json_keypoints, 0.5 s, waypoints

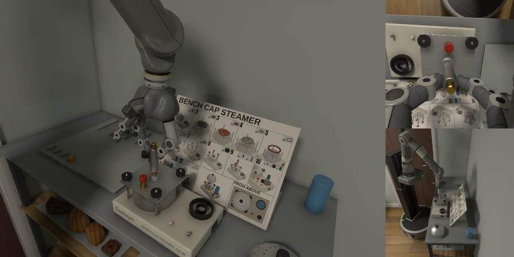R 499 -31 1011, -2 5 -100, -40 91 6, 16, tips 0 -21 174, 30 108 170, 0 19 177, -30 99 175. Base. Camera 282 -511 1342, 51 73 -45, 84 -54 7
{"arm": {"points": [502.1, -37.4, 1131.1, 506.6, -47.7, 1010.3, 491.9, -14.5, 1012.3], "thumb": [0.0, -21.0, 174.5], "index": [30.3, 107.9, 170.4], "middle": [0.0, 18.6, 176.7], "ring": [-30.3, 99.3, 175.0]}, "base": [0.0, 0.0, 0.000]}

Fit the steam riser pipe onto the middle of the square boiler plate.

{"arm": {"points": [501.9, -37.4, 1124.8, 503.5, -41.0, 1004.3, 494.8, -21.3, 1005.6], "thumb": [0.0, 7.5, 160.6], "index": [30.3, 108.1, 170.5], "middle": [0.0, -23.7, 152.3], "ring": [-30.3, 99.1, 175.1]}}
